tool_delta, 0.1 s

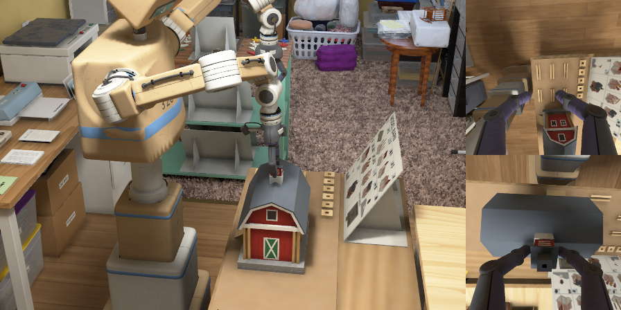R 109 903 1656, 9 100 2, 15 -3 99, 42, tips 0 -29 145, 0 29 146. L 109 823 2098, 0 100 0, 99 0 -17, 40, tips 0 28 146, 0 -28 146. Base. Camera 1181, -1 46 89, 100 1 0

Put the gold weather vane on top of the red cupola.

R499500497500500500501t500499500i500500500 L500500500500500500499t500501500i500500500 B500500500
